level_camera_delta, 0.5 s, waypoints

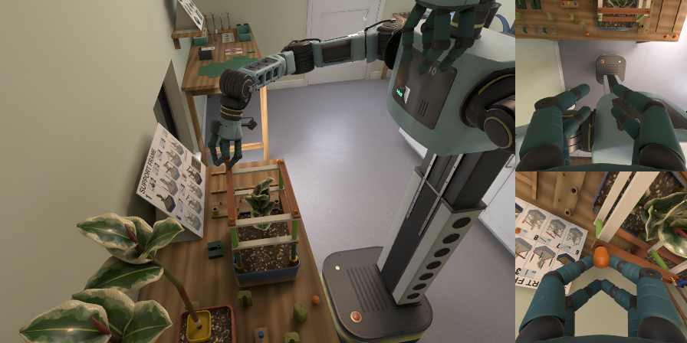R -131 492 627, -27 93 -24, 59 -3 -80, 14, tips 19 -15 130, 19 16 131, -19 5 127, -19 -5 126. L 281 180 490, 0 100 0, -12 0 99, 30, tips 19 23 131, 19 -23 131, -19 -23 131, -19 23 131. Base. Camera 834, -4 65 76, 100 6 0

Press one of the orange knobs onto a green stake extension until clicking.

R500510500501500500486t500523489i500462475m500476483r500524484 L500500501500500500499t500500499i500500500m500500500r500500500 B500500500
